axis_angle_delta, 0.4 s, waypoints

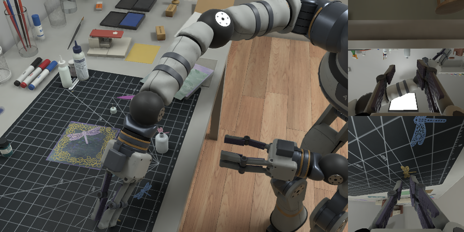R 742 -104 31, 66 25 -71, -32 95 4, 18. L 426 -78 41, 63 -78 0, 78 63 0, 52. Camera 856 292 648, -44 -60 -67, -81 59 0

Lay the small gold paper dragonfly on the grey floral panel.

right position: 0.3 -0.7 -0.1; rotation: -0.07 0.10 -0.99 2.1; gripper: 1.8
left position: 0.0 0.0 0.0
